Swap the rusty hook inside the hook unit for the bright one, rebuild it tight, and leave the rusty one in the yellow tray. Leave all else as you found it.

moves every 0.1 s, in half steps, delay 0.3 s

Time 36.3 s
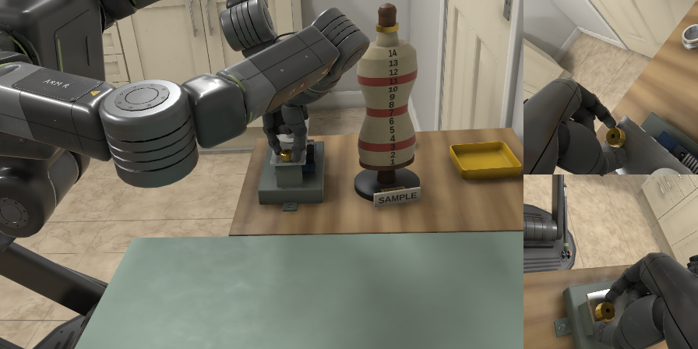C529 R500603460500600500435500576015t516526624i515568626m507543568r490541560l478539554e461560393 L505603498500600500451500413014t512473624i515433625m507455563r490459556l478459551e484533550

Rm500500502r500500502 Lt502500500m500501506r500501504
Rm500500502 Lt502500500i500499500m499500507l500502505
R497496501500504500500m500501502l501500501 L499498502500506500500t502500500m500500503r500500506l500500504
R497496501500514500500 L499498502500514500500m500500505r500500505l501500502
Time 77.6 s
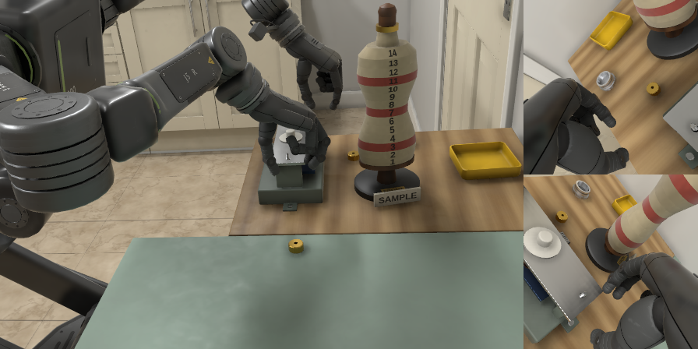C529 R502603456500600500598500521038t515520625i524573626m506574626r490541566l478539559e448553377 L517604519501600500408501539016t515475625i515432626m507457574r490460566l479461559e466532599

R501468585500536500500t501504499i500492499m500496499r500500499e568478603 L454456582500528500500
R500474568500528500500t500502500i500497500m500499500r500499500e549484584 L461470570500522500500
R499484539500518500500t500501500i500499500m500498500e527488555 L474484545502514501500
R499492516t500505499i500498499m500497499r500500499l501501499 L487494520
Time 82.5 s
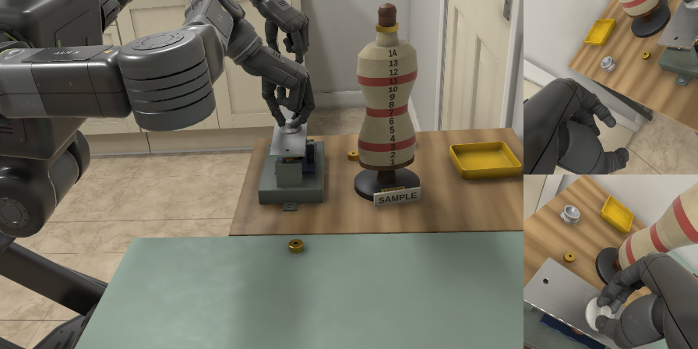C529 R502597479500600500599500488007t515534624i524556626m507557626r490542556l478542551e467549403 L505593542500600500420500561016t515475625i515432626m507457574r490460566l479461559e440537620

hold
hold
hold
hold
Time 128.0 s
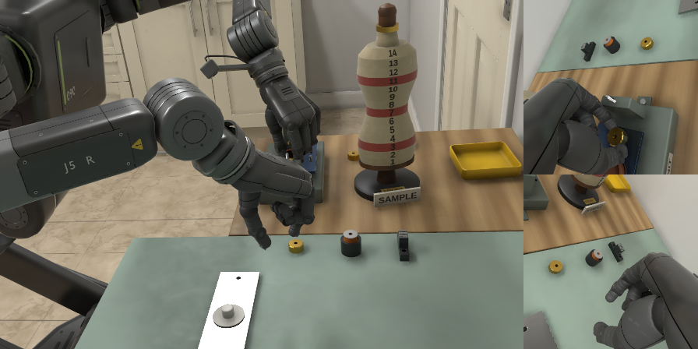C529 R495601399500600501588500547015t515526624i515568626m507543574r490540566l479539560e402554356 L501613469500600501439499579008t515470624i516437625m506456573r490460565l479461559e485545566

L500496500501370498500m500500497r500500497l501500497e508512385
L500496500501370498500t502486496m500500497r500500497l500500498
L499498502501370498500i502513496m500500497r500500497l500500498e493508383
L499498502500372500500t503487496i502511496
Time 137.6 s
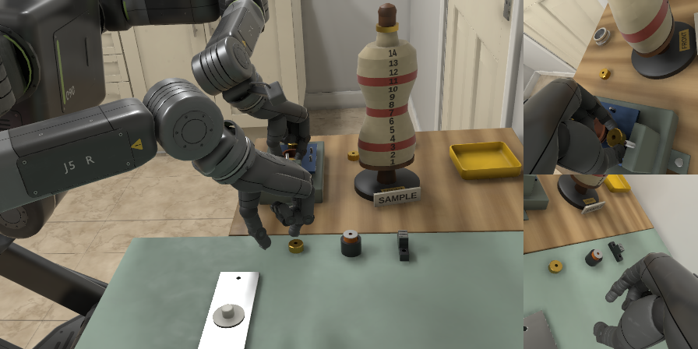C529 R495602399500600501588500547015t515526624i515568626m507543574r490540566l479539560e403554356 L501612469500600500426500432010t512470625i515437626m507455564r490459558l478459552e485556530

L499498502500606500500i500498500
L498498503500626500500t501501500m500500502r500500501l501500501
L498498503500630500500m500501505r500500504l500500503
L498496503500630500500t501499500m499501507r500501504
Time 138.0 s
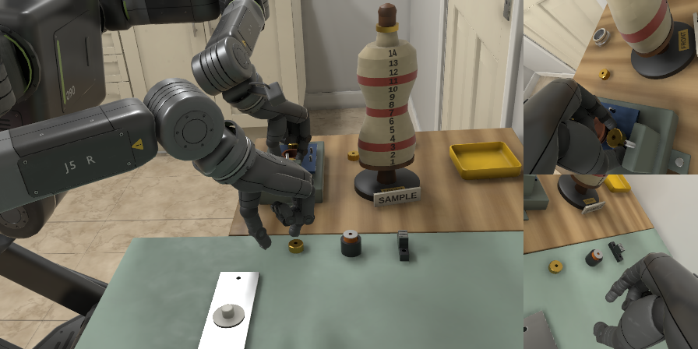C529 R495602399500600501588500547015t515526624i515568626m507543574r490540566l479539560e403554356 L501613469500600500412500453013t513473625i515434626m507456565r490459558l478460552e486550537

L497496501500626500500t501499500l500501502e493494606
L497496501497618501500m499500505r500501503l500500502
L499498502497606501500t501497500i500502500r500500504l501501504
L501498503497580501500t501494500i500506500e491496544
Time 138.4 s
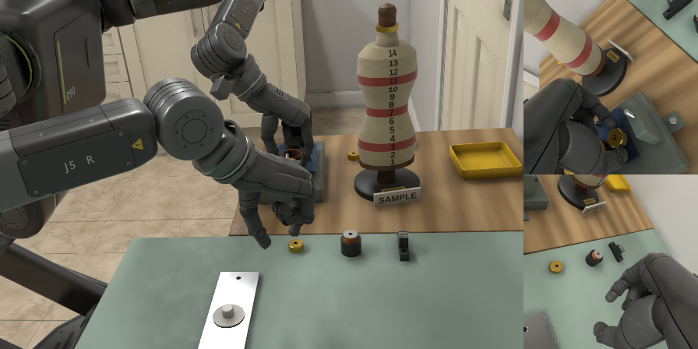C529 R495601399500600501588500547015t515526624i515568626m507543574r490540566l479539560e403554356 L501613469500600501406499534014t514474625i515433626m506457570r490460562l478460555e486548557

L501498503497550501500
L500496500497516501500t500495500i500506500
L499498502500492500500t500495498i501505498
L499498502500454500500t500489497i501510497m500500498r500499498l500500498e505514480
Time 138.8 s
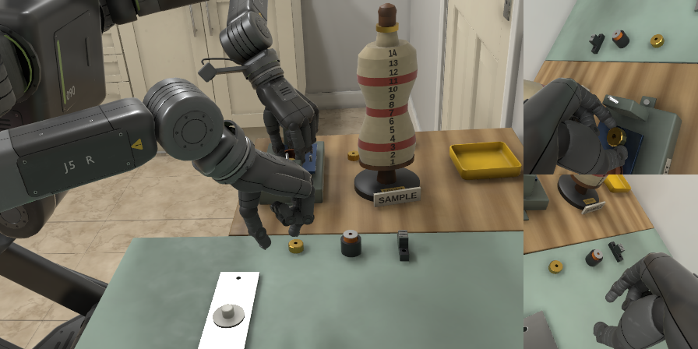C529 R495602399500600501589500547015t515526624i515568626m507543574r490540566l479539560e402554356 L501613469500600501443499582009t515471625i515436626m506457574r490460566l479461559e485547567

L499498502500418500500t500484495i502515495m500500497r500500497
L499498502500388500500t501485495l501500497
L499498502500376500500t502484495m500500497r500500497e512508401
L500496500500372500500m500500497r500500497l501499498
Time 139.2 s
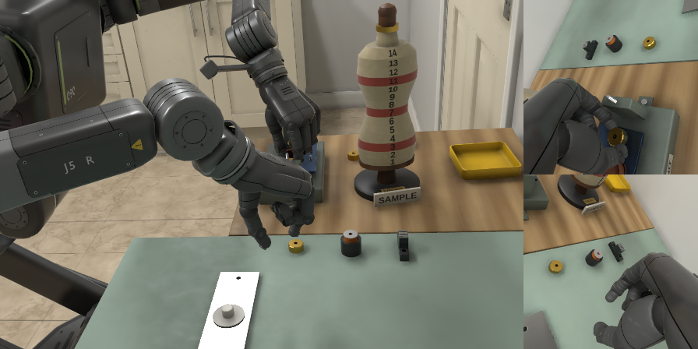C529 R495602399500600501589500547015t515526624i515568626m507543574r490540566l479539560e402554356 L501613469500600501434499575008t515470625i515437626m506457573r490460565l479461558e485549565

L499496502501372498500m500500497l500500498
L499498502501370498500m500500497r500500497l500500498e493518383
L499498502501370498500t503485496l500500498e486500386
L499496502501394498500t501493498i501507498m500500499r500500499l500499500
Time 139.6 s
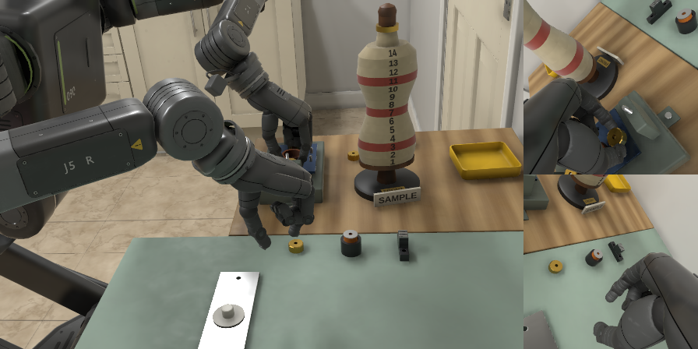C529 R494601399500600501588500547015t515526624i515568626m507543574r490540566l479539560e402554356 L501613469499600500400499506008t514470624i515438626m506456569r491460561l479460555e487551546

L499496502502432501500t501500500i500499500m500500502r500500502l500500501
Lt500501500m500500502r500500502
L499498502499500502500t501502500i500499500
L499498502500540500500t501502500i500498500e503474521
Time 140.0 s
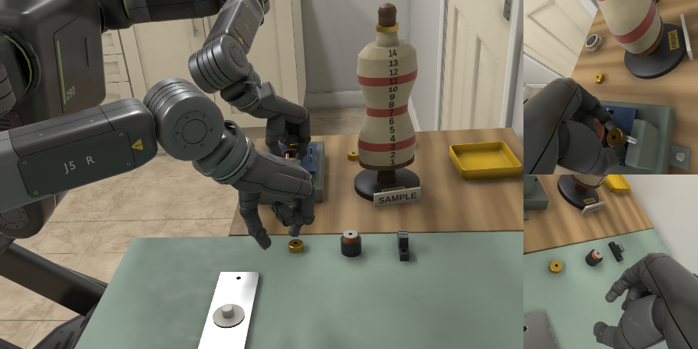C529 R494602399500600501588500547015t515526624i515568626m507543574r490540566l479539560e403554356 L501612469501600500423500436008t513470624i515437626m506456567r491460559l479460554e485553530

L499498502500584500500t501503500i500497500e508458552
L498498503500614500500t500502500
L496498502500626500500t500501500m500500502r500500502l500500502e508468601
L498498503500628500500t501500500r499500503l500500503
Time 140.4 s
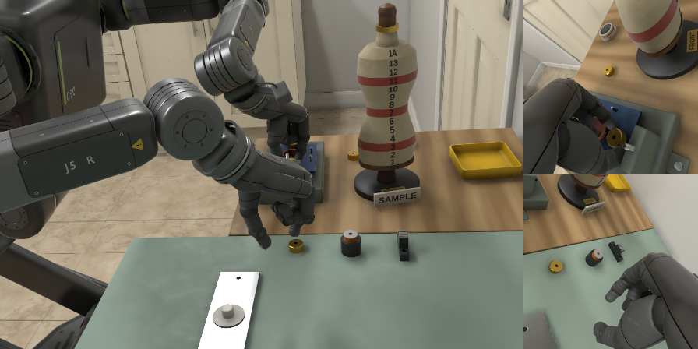C529 R495601399500600501588500547015t515526624i515568626m507543574r490540566l479539560e403554356 L501612469500600500418500442012t514473625i515435626m506456569r491460561l479460555e486549533

L499496502500630500500t501499500m500500502r499499503e497484611
L498498503497626501500m500500502r500500502
L499498502497618501500m500500502r500500502l500500502e489494590
L499496502497602501500t500495500i500506500m500500503r500500502
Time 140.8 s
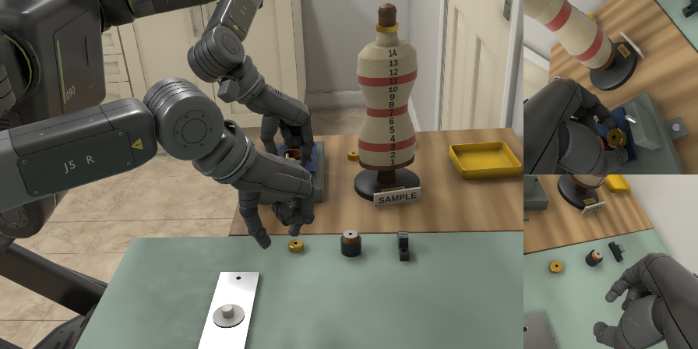C529 R495601399500600501588500547015t515526624i515568626m507543574r490540566l479539560e403554356 L501612469500600501402500519015t514474625i515433626m506456571r490460563l478460557e486544553

L500496500498570499500t500494500i500507500
L500496500497536501500i500507500
L499498502499506502500t500498499i500504499
L499500502499478502500t501492497i502509497m500500498r500500498l501500499
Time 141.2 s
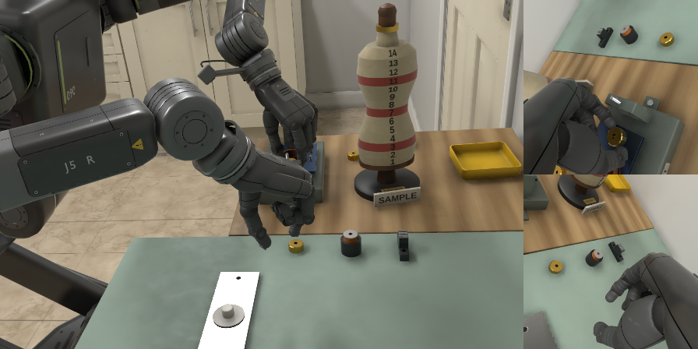C529 R495601399500600501588500547015t515526624i515568626m507543574r490540566l479539560e402554356 L501612469500600501440499580010t515471625i515435626m506457573r490460566l478460559e485543566

L499500502500436500500t501486496i502514495m500500497r500500497l501500497e509540477
L499498502500400500500t501485496i502515495
L499496502500378500500m500500497r500500497
L499496502501372498500m500500497r500500497l501500498
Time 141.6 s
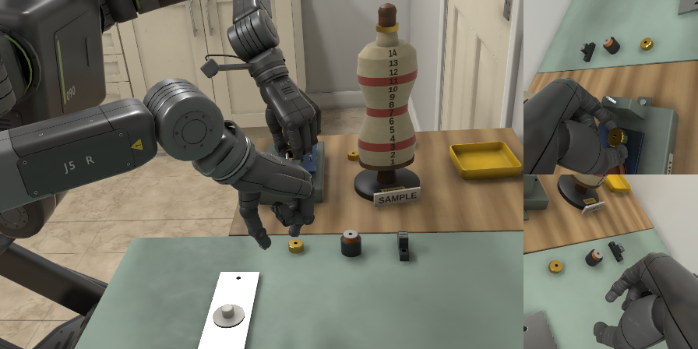C529 R495602399500600501589500547015t515526624i515568626m507543574r490540566l479539560e402554356 L501613469500600500440499580009t515471624i516438626m506456573r490460565l479460559e485545565

L499498502501370498500m500500497l501500498e503514384
L499498502501370498500m500500497r500500497l500500498
L499496502501370498500m500500497l500500498e490510383
L499498502501378498500t503489497i502510497m500500498
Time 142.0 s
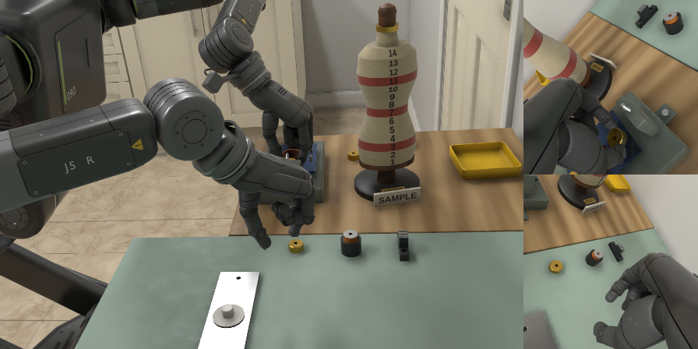C529 R495602399500600501589500547015t515526624i515568626m507543574r490540566l479539560e402554356 L501613469499600500401499516008t514470624i515438626m506456570r490460562l479460556e487551549

L497496501503412499500t501497499i501503499m500500501r500500501l501500500
L496496502502450501500t500501500i500499500m500500502l500500501
L496496502500480500500i499499500
Lt501502500i499499500l500500501
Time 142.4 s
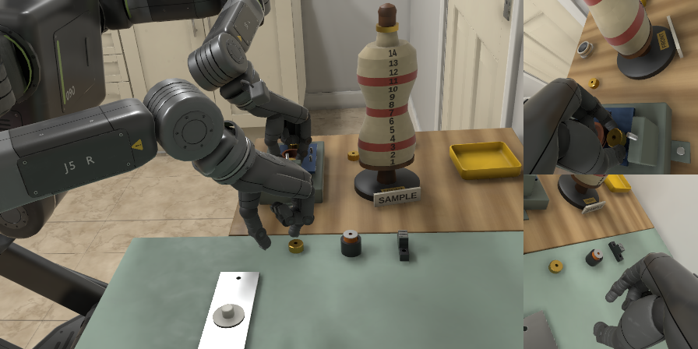C529 R495602399500600501588500547015t515526624i515568626m507543574r490540566l479539560e403554356 L501613469500600499420500440008t513470624i515438626m507456567r490460559l479460554e485555531

Lt501503500i500498500
L499498502t501503500i500497500
Li500498499
L499498502500504500500t501504500
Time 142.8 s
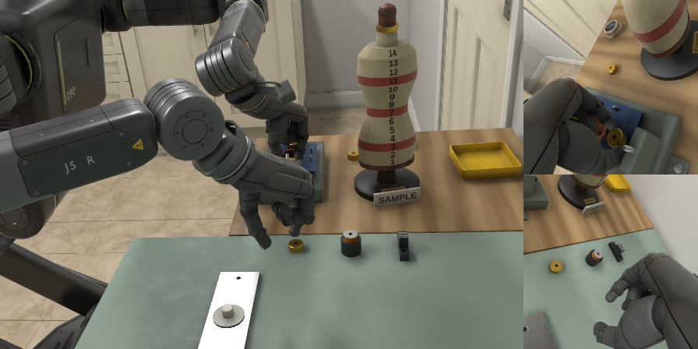C529 R495601399500600501588500547015t515526624i515568626m507543574r490540566l479539560e403554356 L501612469500600500429500429012t513472624i515435626m507456569r490460561l479460555e485555529

L497498501500512500500e501490503
L498498499500538500500t501504500e503470518
L498498499500578500500e507446546
L499498502500612500500t501504501
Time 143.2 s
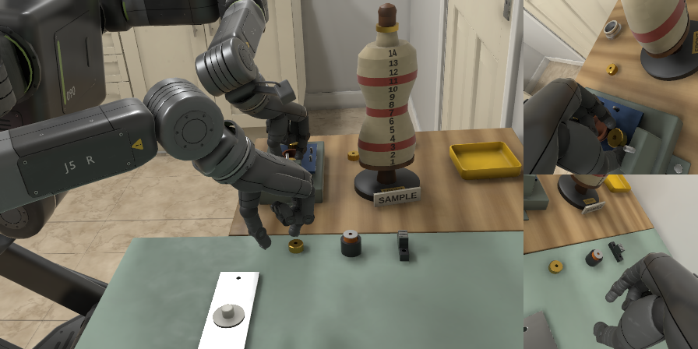C529 R495602399500600501588500547015t515526624i515568626m507543574r490540566l479539560e403554356 L501612469500600500427500432014t513473624i515433625m507456569r490460561l479460555e485555530

L499498506500626500500t500500501m500500502r500500502l501500501
L499498506500630500500t501497500m500501503r500500503l500500502
L498498503500628500500m500501503r500499504
L499498502498624499500m500500502l500500502e492496603
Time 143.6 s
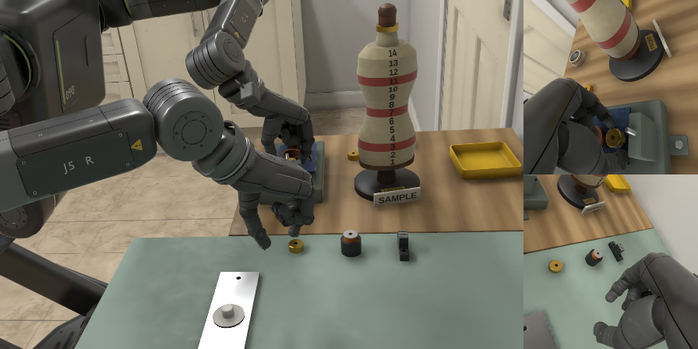C529 R494602399500600501589500547015t515526624i515568626m507543574r490540566l479539560e402554356 L501613469499600500401499486018t514477625i515433625m507456569r490460561l479460555e487547543

L499496502498616499500m500500502r500500502l500500502
L499496502497604501500t500498500i500502500m500499503r500500502l500501503
L501496503497574501500t500496500i500504500
L502498501497542501500t500496500
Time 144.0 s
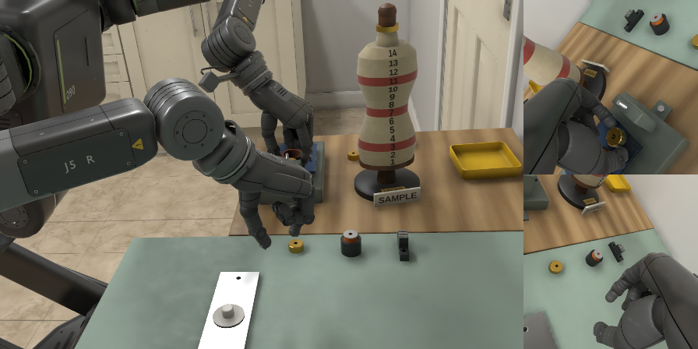C529 R495602399500600501588500547015t515526624i515568626m507543574r490540566l479539560e402554356 L501613469500600501421499562014t515474624i515433625m507457572r490460565l479460558e486546562

L499498502500510500500t500496500i500504500
L499498502500486500500t500499500i500501500
L499498502500448500500t500494498i501505498m500500499r500500499l501499499
L499498502500414500500t501491497i502508497m500500497r500500497l501500497
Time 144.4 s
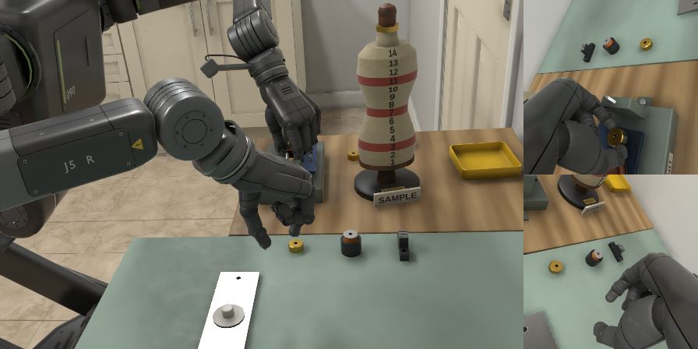C529 R495602399500600501588500547015t515526624i515568626m507543574r490540566l479539560e402554356 L501612469500600500447500585010t515471624i515436625m507456575r490460566l478461560e485546567

L499498502500390500500t501494498i501506498
L500496500498378499500t502494499i501507499m500500497r500500497l501500497
L500496500501372498500t502492498i500508498m500500497r500500497l501500497e508510389
L500496500501370498500t502490498i501509498m500500497
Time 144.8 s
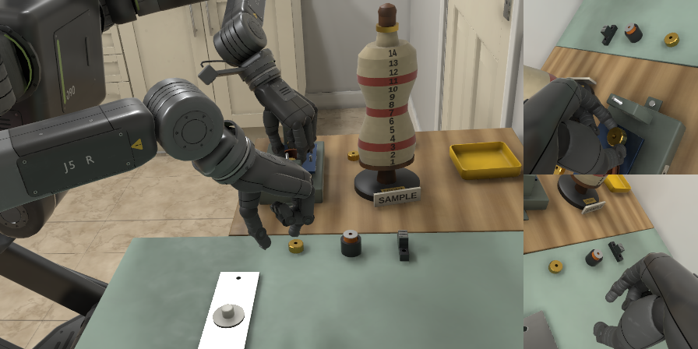C529 R495602399500600501589500547015t515526624i515568626m507543574r490540566l479539560e402554356 L501613469499600500415499552009t514470624i516437625m507456572r491460564l479461558e486548560

L499498502503370499500t503488497i501510497m500500497r499500497l500500498e494512381
L499498502501372498500l500500498e487514388
L497496501501398498500t501495499i500504499m500500499r500500499l500500499
L497496501501436498500t500501500i500499500m500500502r501500502l500500501
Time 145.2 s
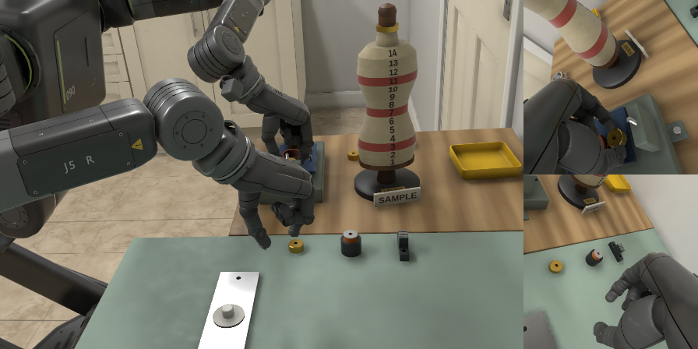C529 R494602399500600501588500547015t515526624i515568626m507543574r490540566l479539560e403554356 L501613469499600499404499472009t514470624i516438625m507456569r491460561l480461555e487551540

L499498502502476501500i500499500m500500502
L499498502502504501500t501502500i500499500
L499498502500544500500e505474526
L499498502500586500500t501501500
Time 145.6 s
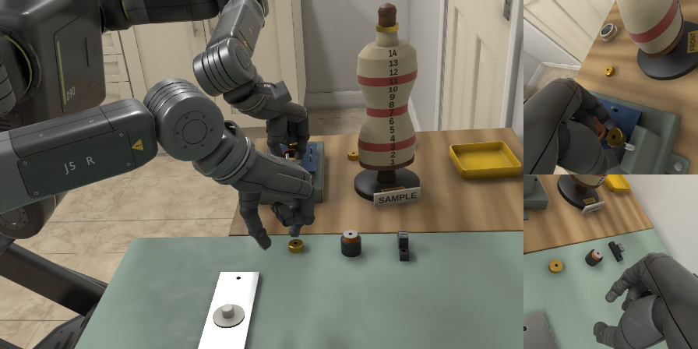C529 R495602399500600501588500547015t515526624i515568626m507543574r490540566l479539560e403554356 L501612469500600500428500431011t513472624i515436625m507456569r491460561l479461555e485553529

L498498503499616502500e511456589
L497498505499628502500
L498496503500630500500e502476610
L498498503500628500500i500499500m500500501r499500501l500500501
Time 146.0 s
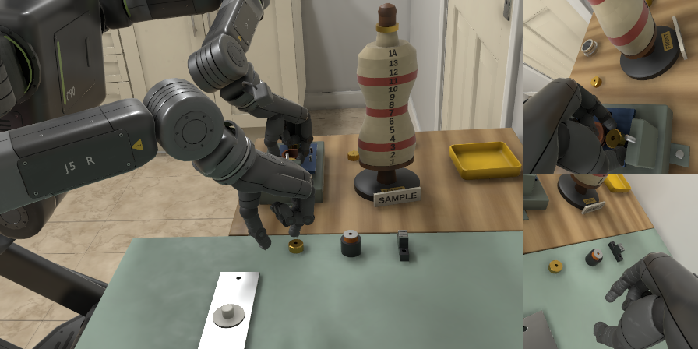C529 R494601399500600501588500547015t515526624i515568626m507543574r490540566l479539560e403554356 L501613469500600500405500469012t514473624i515435625m507456570r491460562l479461555e486548538

L497496501498624499500m500500502r499500502l500500502e492494601
L499498502497616501500
L499496502497600501500t501496500i500504500m499501504r500500503l500500504
L502496501497566501500l500500503
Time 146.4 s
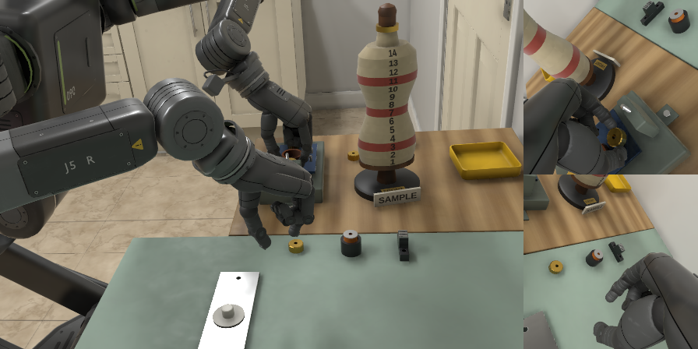C529 R495602399500600501588500547015t515526624i515568626m507543574r490540566l479539560e403554356 L501613469500600501413499550013t514473624i515435625m507456571r490460563l479461556e486545558

L502496501498534499500t501496500i500502500e496494514
L499498502500504500500t500498499i500503499
L499498502500474500500t500493498i501507498m500499498r500499499l500500499e503512492
L499498502500432500500t500488496i502513496m500500497r500500497l501500497e509544477
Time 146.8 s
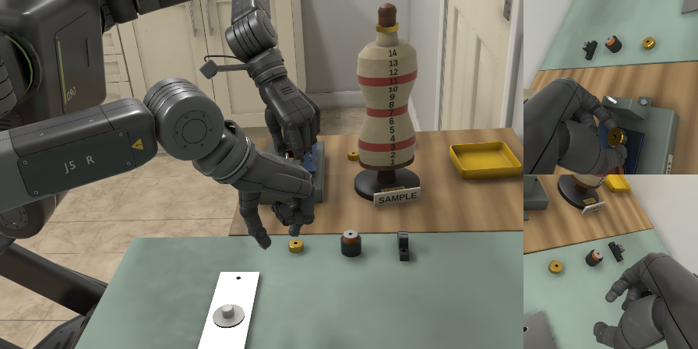C529 R495601399500600501588500547015t515526624i515568626m507543574r490540566l479539560e402554356 L501612469500600500447500585010t515471624i515436626m506457574r490460566l479461560e485544566

L499498502500398500500t501486496i502514495m500500497
L499498502498376499500i502514496m500500497r500500497
L499496502498370499500m500500497r500500497l501500497e510512393
L499496502501370498500i502513496m500500497
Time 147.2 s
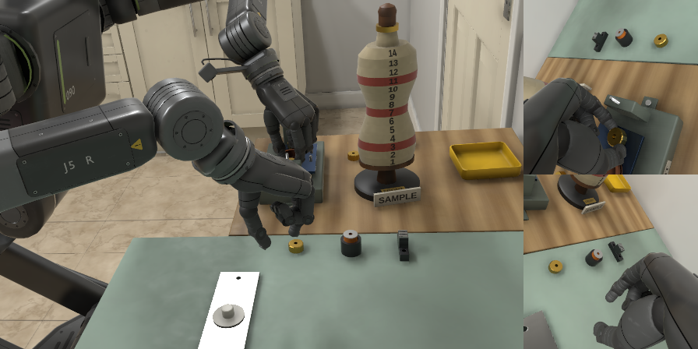C529 R495602399500600501589500547015t515526624i515568626m507543574r490540566l479539560e402554356 L501613469499600501421499561008t514470624i515437625m506457572r490460563l479461557e486549563

L499496502501370498500m500500497r500500497e497512380
L499498502503370499500m500500497r500500497l500500498e490514383
L499498502500382500500t502491498i501508498m500500499r500500499
L497496501500416500500t500498500i500502500m500500501r500500501l500500501
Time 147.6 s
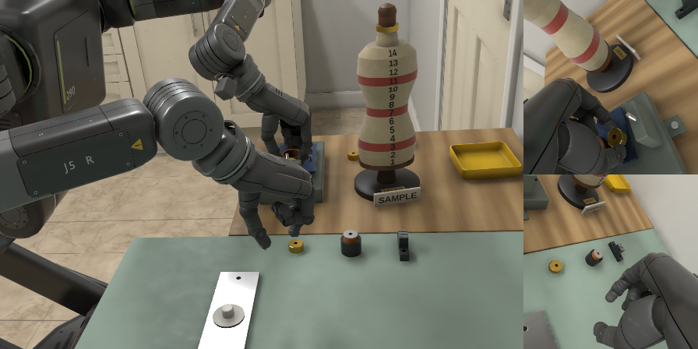C529 R494602399500600501588500547015t515526624i515568626m507543574r490540566l479539560e402554356 L501612469500600500402499482008t514470624i515438625m506456568r491460560l480461555e487552543

L499496502500456500500t500501500i500499500m500500502
L499498502502492501500t501502500i500499500
L499498502502522501500t501502500i500499500e502482508
L499498502500566500500i500499500e506448539
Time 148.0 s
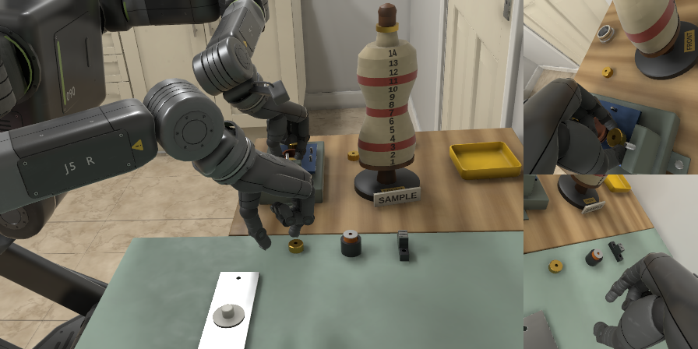C529 R495602399500600501588500547015t515526624i515568626m507543574r490540566l479539560e403554356 L501612469500600500427500431010t513471624i515436626m506456568r491460560l479461554e485556530

L499498502500604500500
L498498503500624500500i500499500
L496498502500628500500m500500501r500500501
L498498503499630502500r500500502l500500501
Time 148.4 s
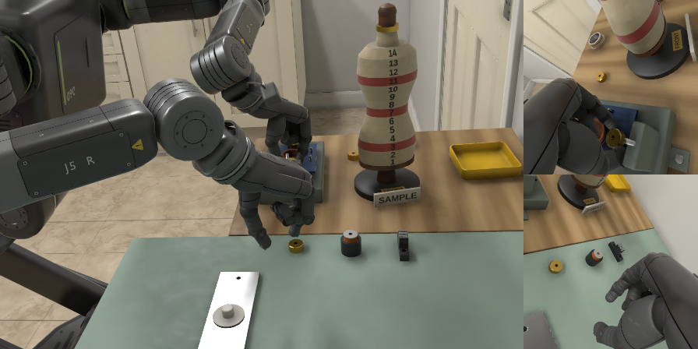C529 R495601399500600501588500547015t515526624i515568626m507543574r490540566l479539560e402554356 L501612469500600500408500460012t514473624i515435626m506456569r491460561l479461555e486549536

L498498503499628502500t501500500i500499500m500500502r500500503l500500502e494494609
L498498503497618501500m500500502r499500503l500500503
L499496502498610499500t501499500i500502499m500500504r499500504l500500504
L500496500498584499500t501495500i500506500e491496544
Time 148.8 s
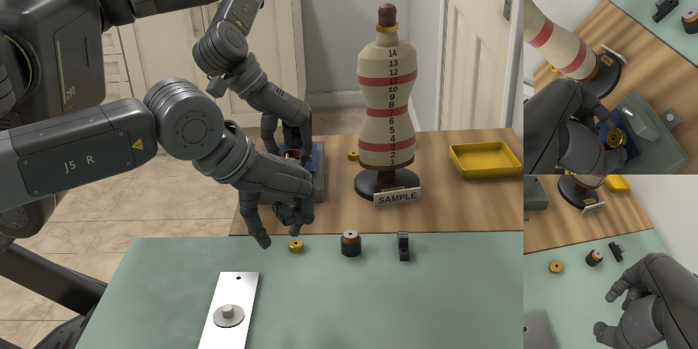C529 R495602399500600501588500547015t515526624i515568626m507543574r490540566l479539560e403554356 L501613469499600501409499541013t514473624i516434626m506456570r491460562l479461556e486547557

L500496500497552501500i500505500
L500496500497524501500t500496500i499499500
Li500504498
Lt500491498i501510497m500500498r500499498l500500498
